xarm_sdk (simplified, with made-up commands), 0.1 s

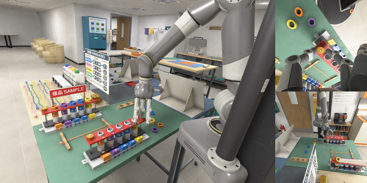R 353 260 949, -3 1 -100, -92 39 4, 28, tips 0 -27 176, 30 122 160, 0 25 178, -30 124 157. Base. Camera -275 549 1347, 86 -35 -37, -35 -94 8
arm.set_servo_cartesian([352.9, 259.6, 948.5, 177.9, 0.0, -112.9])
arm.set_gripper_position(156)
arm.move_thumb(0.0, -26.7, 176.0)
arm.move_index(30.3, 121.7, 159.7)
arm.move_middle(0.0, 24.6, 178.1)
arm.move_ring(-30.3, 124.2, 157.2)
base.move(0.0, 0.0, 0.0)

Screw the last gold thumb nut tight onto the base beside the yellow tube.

arm.set_servo_cartesian([353.5, 258.8, 943.4, 177.9, 0.0, -93.4])
arm.set_gripper_position(51)
arm.move_thumb(0.0, -21.6, 176.0)
arm.move_index(30.3, 124.4, 157.1)
arm.move_middle(0.0, 19.6, 178.1)
arm.move_ring(-30.3, 124.3, 157.2)
base.move(0.0, 0.1, 0.0)
